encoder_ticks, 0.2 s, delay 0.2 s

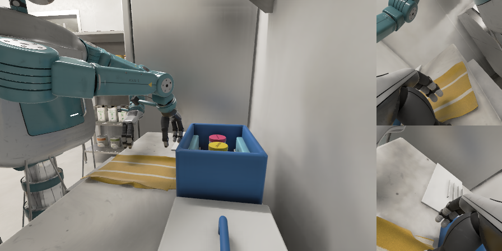R joints 76 0 -85 66 79 -56 -18, 482 119 82, 0 -8 -100, 17 98 -8, 56, tips 15 11 124, 21 82 125, 4 82 126. L joints 64 67 -100 132 52 -20 4, 306 121 54, 5 -24 -97, -34 91 -24, 56, tips 15 -11 124, 21 -82 125, 4 -82 125. Torso joints 353. Base. Camera 687 -451 292, -24 94 -24, 97 24 0
2918,2049,1085,2800,2949,1414,1848,56,15,11,124,21,82,125,4,82,126,2777,2806,914,3546,2641,1816,2099,56,15,-11,124,21,-82,125,4,-82,125,353,0,0,2048

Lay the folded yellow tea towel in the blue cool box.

2909,2217,1059,3080,2742,1413,2238,56,15,11,124,21,81,125,4,82,126,2673,2803,1081,3597,2437,1644,2418,56,15,-10,125,21,-82,126,4,-82,125,353,0,0,2048
